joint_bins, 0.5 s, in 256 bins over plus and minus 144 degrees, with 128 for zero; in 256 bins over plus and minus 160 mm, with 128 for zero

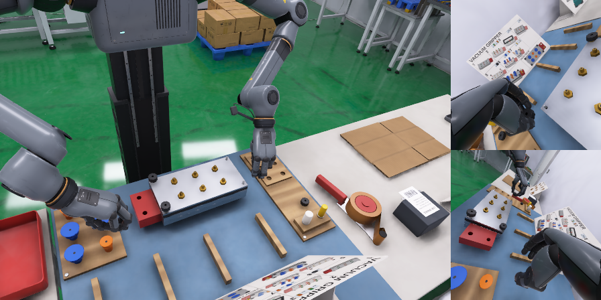R joints 45 82 -73 114 104 -31 -44, 476 -236 184, 0 1 -100, 35 94 1, 39, tips 17 19 123, 26 74 125, 6 75 124, -13 40 67. L joints 4 71 -56 123 5 -38 60, 425 212 133, 0 0 -100, -94 34 0, 18, tips 16 -28 124, 25 -63 125, 6 -63 125, -13 -40 59. Torso joints 858. Base. Camera 937 -230 821, -62 39 -68, 46 88 9

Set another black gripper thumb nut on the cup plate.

128 128 128 128 128 128 128 103 128 128 128 128 128 128 128 128 128 128 128 128 129 124 127 128 126 124 128 10 128 128 128 128 128 128 128 128 128 128 128 128 128 128 128 128
